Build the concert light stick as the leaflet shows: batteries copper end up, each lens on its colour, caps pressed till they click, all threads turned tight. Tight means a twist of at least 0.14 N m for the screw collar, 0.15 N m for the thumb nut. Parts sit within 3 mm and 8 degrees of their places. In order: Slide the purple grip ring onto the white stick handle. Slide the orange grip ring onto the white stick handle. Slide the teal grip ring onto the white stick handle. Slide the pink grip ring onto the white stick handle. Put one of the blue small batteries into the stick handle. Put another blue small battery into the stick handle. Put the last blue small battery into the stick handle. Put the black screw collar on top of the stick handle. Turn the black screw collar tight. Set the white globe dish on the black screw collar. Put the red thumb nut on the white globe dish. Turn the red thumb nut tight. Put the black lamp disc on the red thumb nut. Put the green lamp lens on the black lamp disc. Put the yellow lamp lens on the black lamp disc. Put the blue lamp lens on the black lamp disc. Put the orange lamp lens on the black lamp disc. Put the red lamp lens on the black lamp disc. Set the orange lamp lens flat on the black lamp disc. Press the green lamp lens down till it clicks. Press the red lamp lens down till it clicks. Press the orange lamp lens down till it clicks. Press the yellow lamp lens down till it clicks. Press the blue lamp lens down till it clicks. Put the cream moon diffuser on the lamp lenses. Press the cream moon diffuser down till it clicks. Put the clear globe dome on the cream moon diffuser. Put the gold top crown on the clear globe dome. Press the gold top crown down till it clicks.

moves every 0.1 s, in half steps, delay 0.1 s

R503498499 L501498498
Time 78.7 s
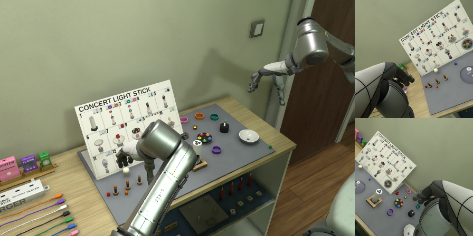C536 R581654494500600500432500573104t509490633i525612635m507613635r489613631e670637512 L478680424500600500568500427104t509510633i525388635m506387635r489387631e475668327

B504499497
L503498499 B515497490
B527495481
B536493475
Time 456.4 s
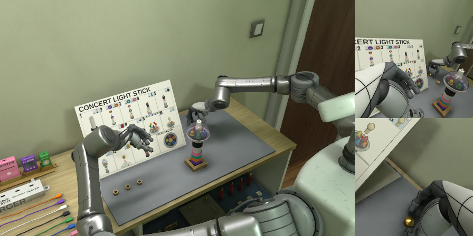C536 R527741563497600503432495573032t515526634i525575635m506575635r489543571e629664528 L480695473569571516523500403029t515472634i526427635m506427635r489456571e465686359

hold
hold
Rt500501500i500499500m500498500
Rt501504500i500496500m500495500
hold
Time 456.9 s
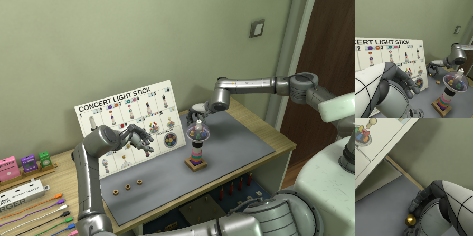C536 R527742563497600504432495573032t515526634i525574635m506574635r489543571e629666528 L480695472569571516523500403029t515472634i526427635m506427635r489456571e465686359

Rt501504500i500496500m500495500
Rt501504500i500496500m500495500
Ri500496500m500495500
Rt501504500i500496500m500495500
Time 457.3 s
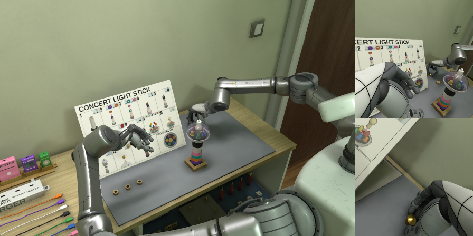C536 R527742563496600504432495573021t515531634i525569635m506567635r489543571e629666528 L480695472569571516523500403029t515472634i526427635m506427635r489456571e465686359

Rt501504500i500496500m500495500
Ri500496500m500495500
Rt500499500i500495500m500497500
Rt500502500i500499500m500499499
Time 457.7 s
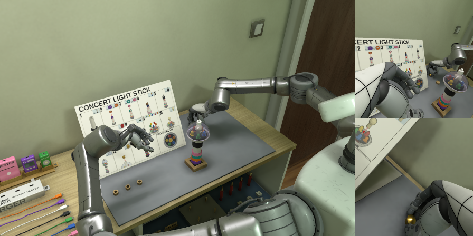C536 R527742563496600504432495573014t516533634i526565636m506562636r489543571e629666528 L480695472569571516523500403029t515472634i526427635m506427635r489456571e465686359

Rt501507498i499499499m500498498r500500499
Rt501512497i499497499m500496498r500500497
Rt501512496i499496498m500495498
R503494497t501511497i499494498m500494498r500500497
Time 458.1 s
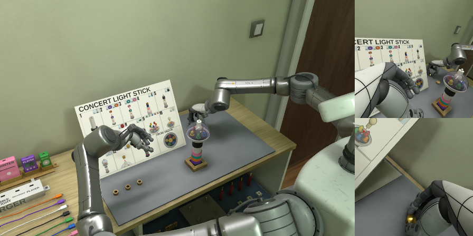C536 R527742563496600504432495573011t516536634i525565636m507562635r489543569e629666528 L480695472569571516523500403029t515472634i526427635m506427635r489456571e465686359

R502474490t500509498i499493498r500500497
R502452479t500508498r500500497
R501432460t500509498r500500497
R501420442t500509497m500496498r500501497
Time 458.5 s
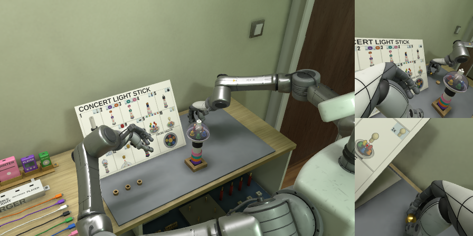C536 R528735560496600504432494573010t516536634i526564635m507560635r489543566e630662528 L480695473569571516523500403029t515472634i526427635m506427635r489456571e465686359

R500416431t500510497r500501497
R500416429t500510497r500501497
R498414428t500509497
R500414431t500509498r500501498
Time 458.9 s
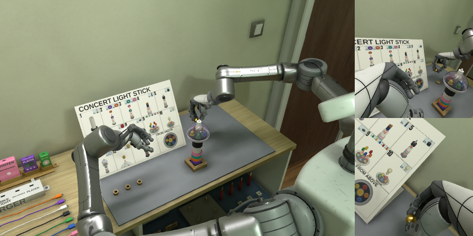C536 R527717545496600504432494573010t516536634i526564635m507560635r489545562e633651529 L480695472569571516523500403029t515472634i526427635m506427635r489456571e465686359

R500414429t500509498r500502499
R498414428t500510498
R498414428t500510497
R500414429t500510497
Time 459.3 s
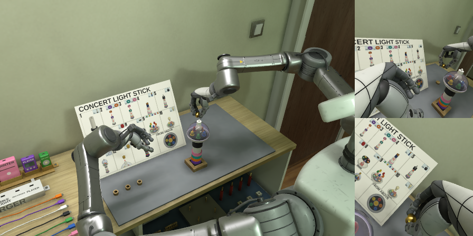C536 R527699530496600504432494573010t516536634i526564635m507560635r489547560e632640528 L480695472569571516523500403029t515472634i526427635m506427635r489456571e465686359

R500414429t500510497
R499420426t500510497
R498438418t500509497
R500462414t500509497
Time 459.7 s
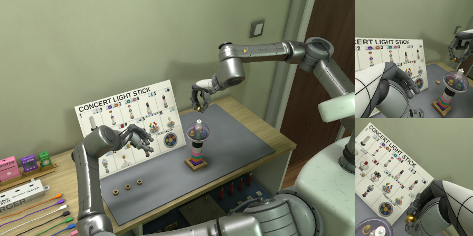C536 R526682515496600504432494573010t516536634i526564635m507560635r489547560e629629525 L480695472569571516523500403029t515472634i526427635m506427635r489456571e465686359

R500490431t500510497m500497499
R502510458t500510497
R503512482t500509498
Rt500509497
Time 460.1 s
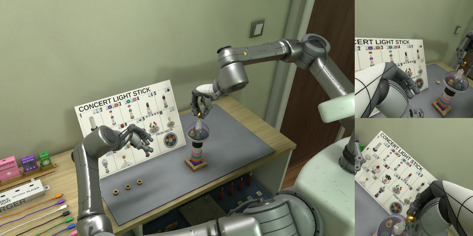C536 R526681502496600504432494573010t516536634i526564635m507561635r489547560e623625522 L480695472569571516523500403029t515472634i526427635m506427635r489456571e465686359

R503498499t500509497
Rt500509497
Rt500509498
Rt500509498
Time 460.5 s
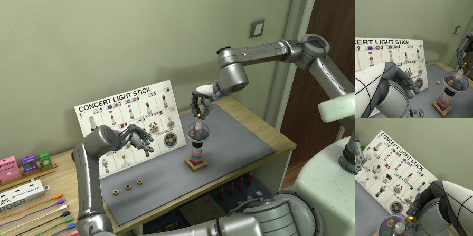C536 R526681502496600504432495573010t516536634i526564635m507561635r489547560e622625522 L480695472569571516523500403029t515472634i526427635m506427635r489456571e465686359

R504500501498500499500t500509498
R504502501495500496500t500509497
R504506501493500495500t500509497
R504512501t500509497
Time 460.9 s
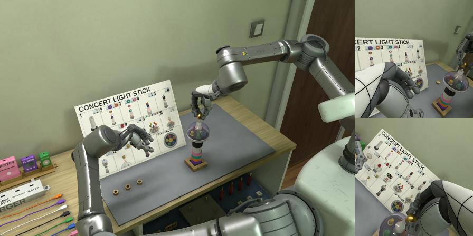C536 R526682502498600502432498573010t516536634i526564635m507561635r489547560e622626522 L480695472569571516523500403029t515472634i526427635m506427635r489456571e465686359

R503516499t500509498
R503516499t500509498
R503510499t500509498
Rt500509497
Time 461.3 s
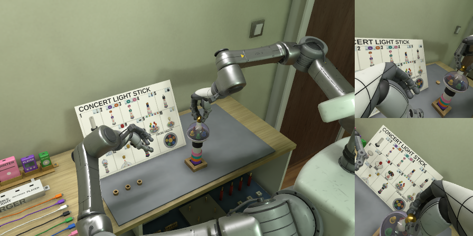C536 R526685502499600500432499573010t516536634i526564635m507561635r489547560e622628523 L480695472569571516523500403029t515472634i526427635m506427635r489456571e465686359

Rt500509497
Rt500509497
Rt499509498
Rt499509498
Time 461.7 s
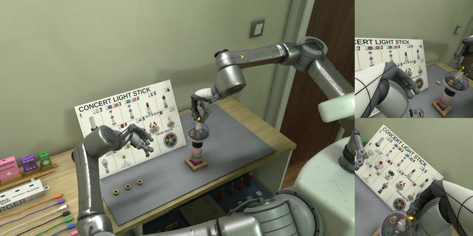C536 R526685502499600501432499573010t516536634i526564635m507561635r489547560e622628523 L480695472569571516523500403029t515472634i526427635m506427635r489456571e465686359

Rt500507498i499495498m500497499
R504498500500502500500t500502499i500498500m500499500
Rt500500499i500501500m500501500
R503498499499504502500t500499500
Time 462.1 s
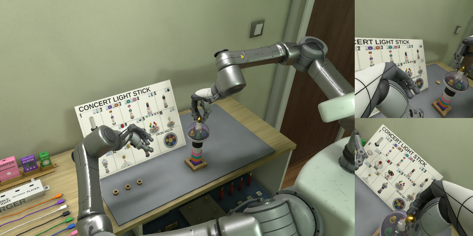C536 R526685502499600501433499574011t516535634i526564636m507561635r489547560e622628523 L480695472569571516523500403029t515472634i526427635m506427635r489456571e465686359

Ri500501500m500501500
R503496499500504500500t500499500i500501500m500501500
R503492499t500497500i500503500m500504500
R499478502t499495500i500506500m500509500r500499503
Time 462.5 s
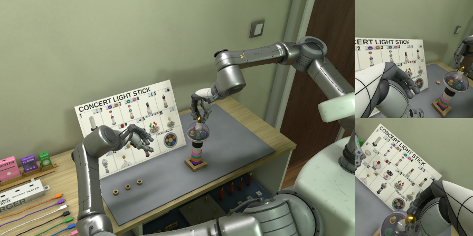C536 R526685502499600500435499576014t516534634i526566636m507563635r489547560e621628523 L480695472569571516523500403029t515472634i526427635m506427635r489456571e465686359

R498466506m500509500r500499506
R488470514501496498500m500505500r500499506
R478482522499492497500t500500501r500499506
R484492517t500501500r500498505
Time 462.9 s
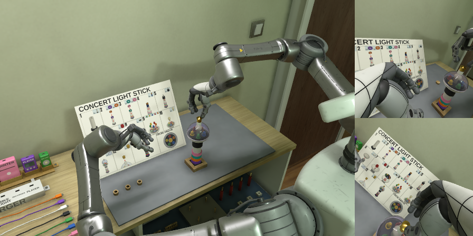C536 R523679504500600500433500574026t515529634i526572636m507571635r489545567e621625522 L480694472569571516523500403029t515472634i526427635m506427635r489456571e465686359

Rt500501500
hold
Rr500500501
hold
